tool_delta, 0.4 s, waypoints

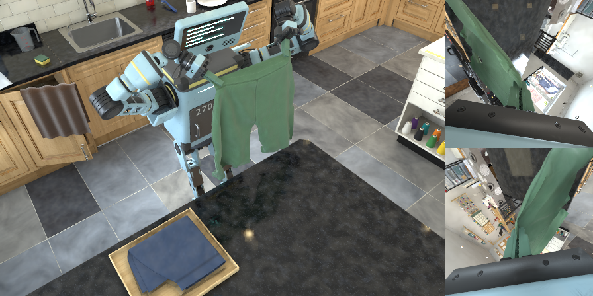R -43 760 1148, 80 56 -23, -38 76 53, 3. L 226 761 1339, -6 55 -83, 37 -76 -53, 3. Base. Camera 2229, -3 69 72, 100 4 0

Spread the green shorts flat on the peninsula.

R552418581500500500501 L552581581500501500497 B500500500
